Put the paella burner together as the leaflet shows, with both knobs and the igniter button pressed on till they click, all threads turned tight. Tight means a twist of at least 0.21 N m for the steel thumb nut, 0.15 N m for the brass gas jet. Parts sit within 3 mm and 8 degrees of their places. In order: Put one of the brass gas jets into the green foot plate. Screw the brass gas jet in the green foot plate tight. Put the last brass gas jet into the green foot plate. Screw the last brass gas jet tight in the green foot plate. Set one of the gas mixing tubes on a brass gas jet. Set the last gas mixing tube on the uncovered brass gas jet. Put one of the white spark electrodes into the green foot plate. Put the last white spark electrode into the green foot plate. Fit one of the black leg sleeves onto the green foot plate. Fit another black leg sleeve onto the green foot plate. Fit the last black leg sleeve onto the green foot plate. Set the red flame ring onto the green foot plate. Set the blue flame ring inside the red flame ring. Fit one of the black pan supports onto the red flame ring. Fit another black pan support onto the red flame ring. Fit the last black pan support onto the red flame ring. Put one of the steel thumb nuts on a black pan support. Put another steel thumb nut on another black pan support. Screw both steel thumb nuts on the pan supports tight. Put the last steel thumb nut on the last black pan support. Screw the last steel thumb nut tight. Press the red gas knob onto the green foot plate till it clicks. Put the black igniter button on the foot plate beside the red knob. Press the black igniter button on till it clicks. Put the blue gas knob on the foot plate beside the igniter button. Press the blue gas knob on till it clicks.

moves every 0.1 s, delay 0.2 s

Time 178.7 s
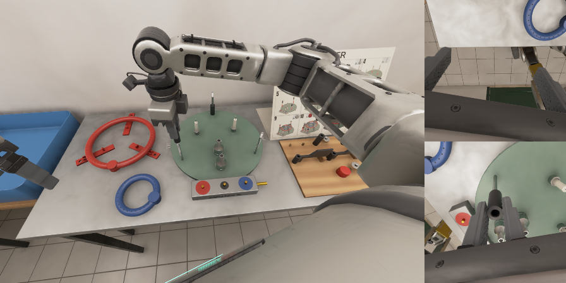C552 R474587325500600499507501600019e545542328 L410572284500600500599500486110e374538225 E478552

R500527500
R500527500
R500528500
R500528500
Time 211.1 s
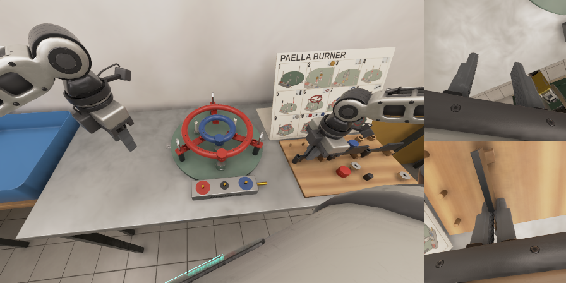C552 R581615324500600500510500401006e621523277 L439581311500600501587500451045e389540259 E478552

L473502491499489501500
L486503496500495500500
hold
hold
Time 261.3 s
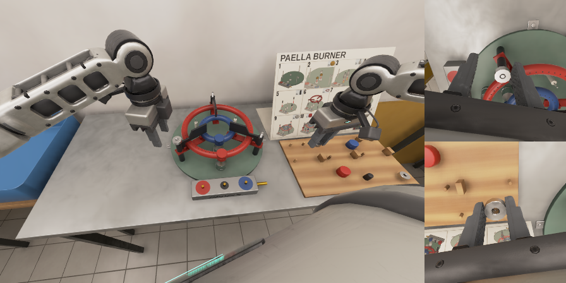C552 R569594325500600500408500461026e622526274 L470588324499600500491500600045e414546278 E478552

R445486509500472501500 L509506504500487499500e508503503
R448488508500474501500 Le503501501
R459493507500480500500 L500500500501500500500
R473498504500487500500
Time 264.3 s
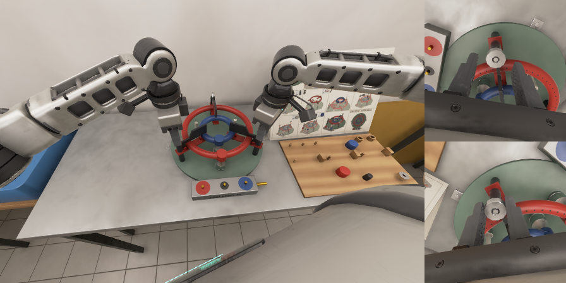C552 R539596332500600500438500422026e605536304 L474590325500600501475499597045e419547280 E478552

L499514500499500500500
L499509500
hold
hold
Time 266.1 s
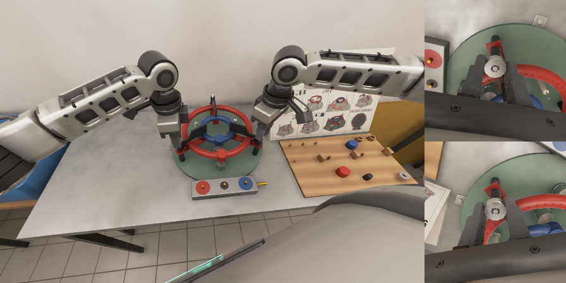C552 R539596332500600500411500454026e605537304 L474596325500600500517500598027e419549279 E478552

R500503500500554500500 L500501500500553500500e498490502
R501503500500554500500 L500501500500554500500
R501503500500554500500 L500501500500554500500
R501503500499554500500 L500501500499553501500
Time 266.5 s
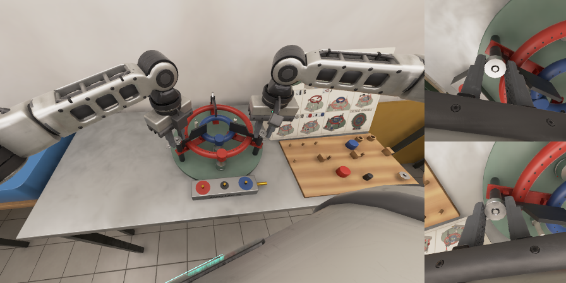C552 R538596331500600501403500523026e605536304 L474596325500600500577500563027e418546280 E478552

R501503500499554500500 L500501500499553501500
R502503500499554500500 L500501500500553500500
R502503500500554499500 L500501500500553500500e499494501
R502503500499555499500 L500501500500554500500
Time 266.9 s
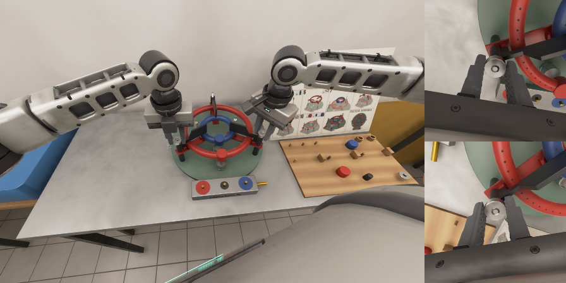C552 R538596332499600500449499586026e606537304 L474596325500600500599500488027e418544280 E478552

R502503500499555500500e500499500 L500501500500554500500
R502503499499554500500 L500501500499553500500
R502503499499554499500 L500500501499553500504
R502503499499554499500 L500500501500553500500e500495501
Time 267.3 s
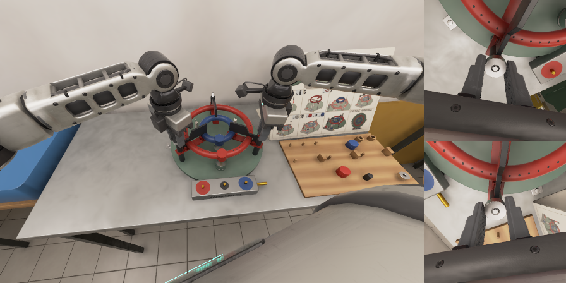C552 R538596332499600501528500596026e606537304 L474596325500600500560500420026e418542280 E478552

R501502499500554500500 L501500501500553500500
R501502499500554500500 L501500501500554500500
R501502499499554500500 L501500500500554499500
R501502499499554500500e500498500 L501500500500553499500e499494501
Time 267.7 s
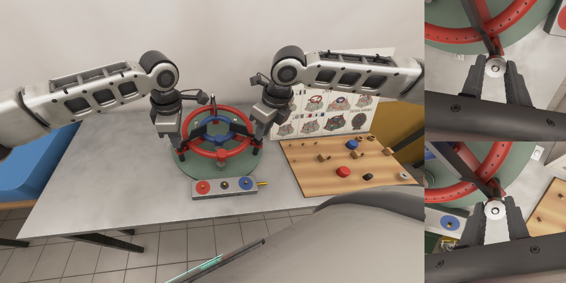C552 R539596332500600501593500537025e605538304 L474596325499600500473500404025e418540281 E478552

R501502499500554500500 L501500500500553500500
R501502499500554500500 L501500500500554500500
R501502499499554500500 L500500500499554500500
R501502499500554500500 L500500500499553500500
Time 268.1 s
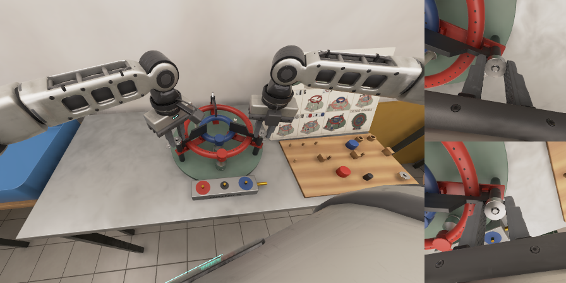C552 R539596332500600500591500458025e605538304 L474596325500600500412500453025e417538281 E478552

R501502499500554500500 L500500500500553500500e499495500
R501502499500554500500 L500500500500553500500
R501502499500554500500 L500500500500553500500
R501502499500550500510 L500500500500550500510
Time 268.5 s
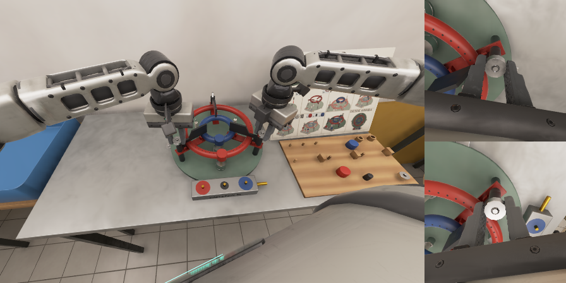C552 R539596332500600500532500405025e605538304 L474596325500600500405500531025e417537281 E478552

R501502499500532500500 L500500500499531500500
L500500500499511500500
hold
R499500500500497500500 L500500500500496500500
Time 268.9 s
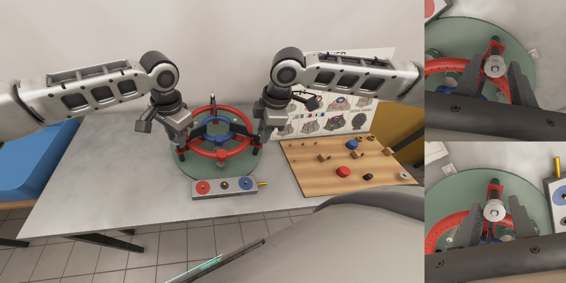C552 R539597331501600500495500400035e605539304 L474596325499600499424500564035e417537281 E478552

R499500500500479500500e500496501 L500500500501478500500
R500500501500459500500 L500500500501459500500
R500500500500450500500 L500500500500450500500e500500500
R500500500500448500500 L500500500500448500500
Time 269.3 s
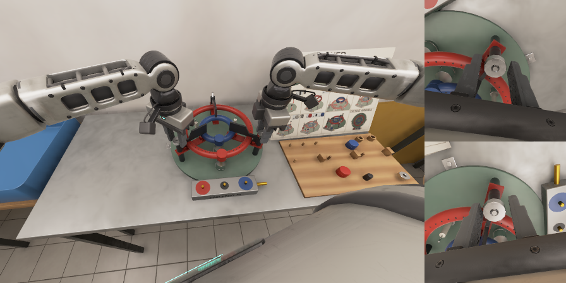C552 R539597332500600500535500406035e605538304 L474596325500600500404500528035e417537281 E478552

R500500500500448500500 L500500500500448500500
R500500500499448500500 L500501500500448500500
R500500500499448500500 L500501500500448500500e500501500
R500500500500448500500 L500500500500449500500
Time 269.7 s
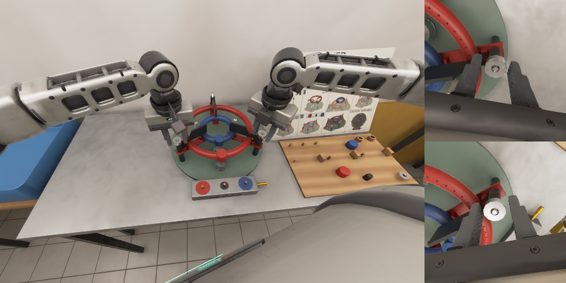C552 R539597332500600500591500459035e605538304 L474596325500600500413500451035e417539281 E478552

R500500500500449500500 L500499500500449501500
R500500500500449500500 L500500500500448501500
R500501500500448500500e501497500 L500500500500448500500
R500500500500448500500 L500500500500449500500
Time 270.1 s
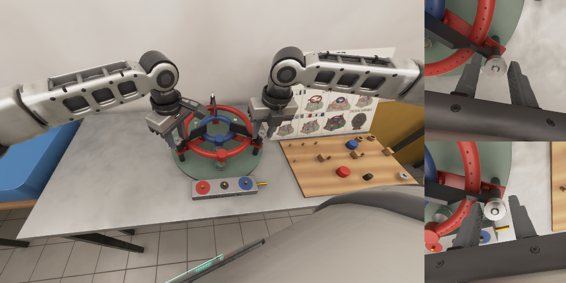C552 R539597332500600500597500526035e605538304 L474596325499600500463499407035e417540281 E478552

R499499500500448500500 L500501500500449500500e500501500
R500500500500448500500 L500501500500448500500
R500500500500449500500 L500500500500448500500
R500500500500449500500 L500500499500448500500
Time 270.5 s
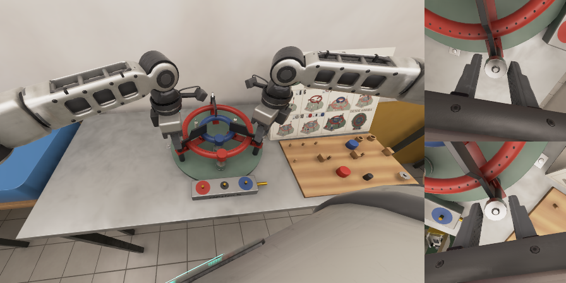C552 R538596331500600500549500587035e605537304 L474596325500600500540500408035e417541280 E478552

R500500500500448500500 L500500500500448501500
R500500500500448500500e500496501 L500500500500449501500e500502499
R500501500500448500500 L501500500500449500500
R500500501501448500500 L500500500500448500500
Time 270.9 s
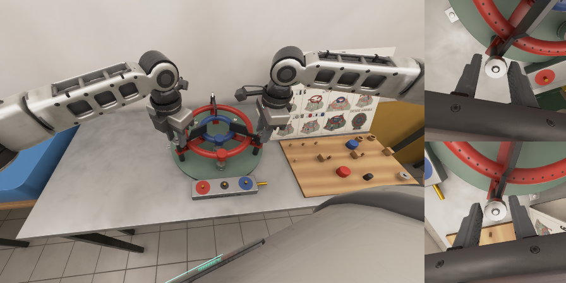C552 R538597331500600500464500593035e605537305 L474596325500600500596500472035e418543280 E478552

R500500501500449500500 L500500500500448500500
R500500500500449500500 L500500500501448500500
R500500500500448500500 L500500500500449500500e500503499
R500500500500448500500 L500500500500449500500
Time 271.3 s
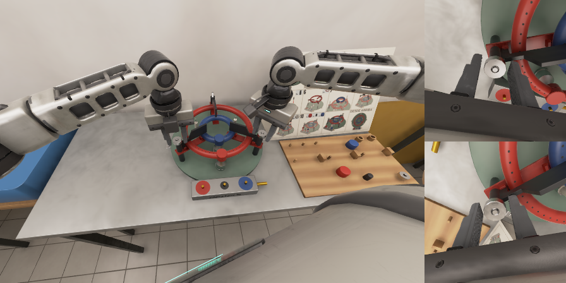C552 R538597332500600500413500550035e605537305 L474596325500600500592500540035e418546280 E478552

R500500500500448500500 L500500500500448501500
R500500500500448500500 L500500500500448500500
R500500500500449500500 L500500500500448500500e501505499
R500500500500452500500 L500500500500452500500
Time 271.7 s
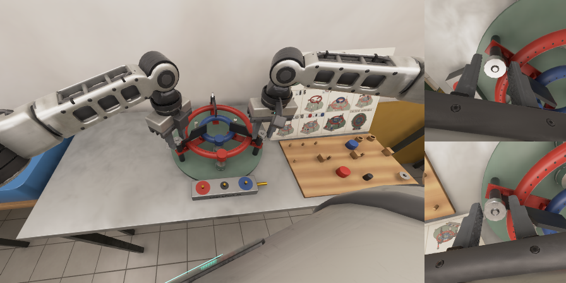C552 R538597332500600500407500464035e605537305 L474596325500600500527500596035e419548279 E478552

R500500500500470500500 L500501500500470500500
R500500500500490500500
hold
R500500500500500500486 L500499500500500501486
